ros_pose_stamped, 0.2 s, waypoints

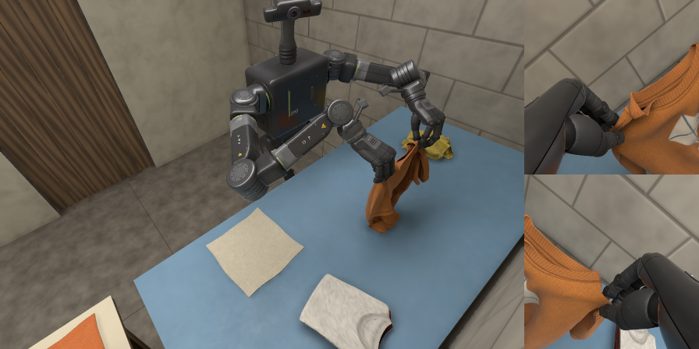R 500 -89 1121, 20 12 -97, 96 17 22, 0, tips 15 39 125, 24 52 126, 4 49 125, -13 47 122, -28 49 109. L 500 107 1122, 20 -13 -97, -96 17 -22, 0, tips 15 -37 126, 22 -51 126, 4 -53 126, -12 -47 122, -28 -49 109. Base. Camera 790 -679 1712, -61 39 -69, 61 79 -9
right_pose: {position: {x: 0.5002, y: -0.0895, z: 1.1206}, orientation: {x: 0.636, y: 0.763, z: 0.110, w: 0.038}}
right_gripper: {position: 0.0000}
right_thumb: {thumb_x: 0.0153, thumb_y: 0.0390, thumb_z: 0.1253}
right_index: {index_x: 0.0237, index_y: 0.0517, index_z: 0.1260}
right_middle: {middle_x: 0.0042, middle_y: 0.0495, middle_z: 0.1253}
right_ring: {ring_x: -0.0128, ring_y: 0.0468, ring_z: 0.1219}
right_little: {little_x: -0.0279, little_y: 0.0490, little_z: 0.1087}
left_pose: {position: {x: 0.5002, y: 0.1066, z: 1.1220}, orientation: {x: -0.634, y: 0.764, z: -0.114, w: 0.038}}
left_gripper: {position: 0.0000}
left_thumb: {thumb_x: 0.0155, thumb_y: -0.0372, thumb_z: 0.1255}
left_index: {index_x: 0.0223, index_y: -0.0509, index_z: 0.1259}
left_middle: {middle_x: 0.0036, middle_y: -0.0527, middle_z: 0.1259}
left_ring: {ring_x: -0.0125, ring_y: -0.0471, ring_z: 0.1217}
left_little: {little_x: -0.0278, little_y: -0.0488, little_z: 0.1090}
base: {forward: 0.0000, left: 0.0000, turn_left: 0.000}

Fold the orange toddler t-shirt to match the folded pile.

right_pose: {position: {x: 0.5045, y: -0.0899, z: 1.1616}, orientation: {x: 0.633, y: 0.762, z: 0.127, w: 0.055}}
right_gripper: {position: 0.0001}
right_thumb: {thumb_x: 0.0168, thumb_y: 0.0597, thumb_z: 0.1174}
right_index: {index_x: 0.0204, index_y: 0.0392, index_z: 0.1208}
right_middle: {middle_x: 0.0046, middle_y: 0.0449, middle_z: 0.1231}
right_ring: {ring_x: -0.0128, ring_y: 0.0473, ring_z: 0.1219}
right_little: {little_x: -0.0278, little_y: 0.0494, little_z: 0.1087}
left_pose: {position: {x: 0.5041, y: 0.1074, z: 1.1630}, orientation: {x: -0.632, y: 0.762, z: -0.129, w: 0.050}}
left_thumb: {thumb_x: 0.0170, thumb_y: -0.0586, thumb_z: 0.1178}
left_index: {index_x: 0.0202, index_y: -0.0391, index_z: 0.1211}
left_middle: {middle_x: 0.0045, middle_y: -0.0474, middle_z: 0.1233}
left_ring: {ring_x: -0.0125, ring_y: -0.0473, ring_z: 0.1217}
left_little: {little_x: -0.0278, little_y: -0.0497, little_z: 0.1090}
